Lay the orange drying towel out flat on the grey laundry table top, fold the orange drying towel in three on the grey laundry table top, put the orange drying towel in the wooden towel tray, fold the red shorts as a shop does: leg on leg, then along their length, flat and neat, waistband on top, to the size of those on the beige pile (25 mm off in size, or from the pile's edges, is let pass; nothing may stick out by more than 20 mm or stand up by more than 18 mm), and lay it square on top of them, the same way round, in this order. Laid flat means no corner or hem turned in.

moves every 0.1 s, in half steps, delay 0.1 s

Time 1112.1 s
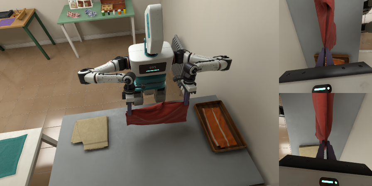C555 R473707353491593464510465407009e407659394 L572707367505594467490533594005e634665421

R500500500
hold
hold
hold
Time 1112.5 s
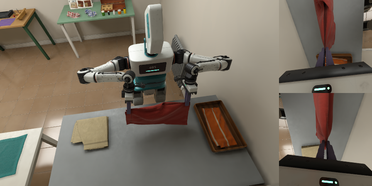C555 R473707354491593465509465407009e407659394 L572707367505594466491534594005e634665421

hold
L498498502
hold
hold
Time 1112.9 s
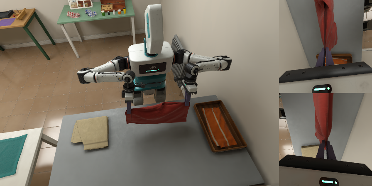C555 R473707354491593465509465407009e407659394 L572707367505594466491534594005e634665421

hold
hold
hold
hold
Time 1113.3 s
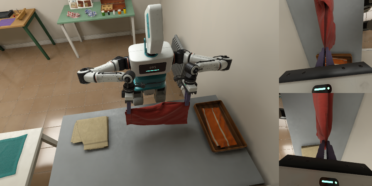C555 R473707354491593465509465407009e407659394 L572707367505594466491534594005e634665421

hold
hold
B499500504
B497500512
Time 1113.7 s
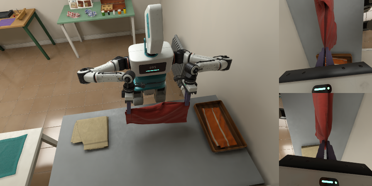C555 R473707354491593465509465407009e407659394 L572707367505594466491534594005e634665421

B495500522
R502498502 L504500503 B494500532
B492500542
B491499550
